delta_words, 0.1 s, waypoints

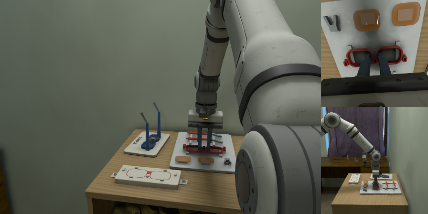R 147 376 834, 0 100 0, -99 0 17, 18. Base. Camera 1310, 0 27 96, 100 0 0

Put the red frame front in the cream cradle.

R left 1 up 10 near 1 ccw 1 close 7 B499500499
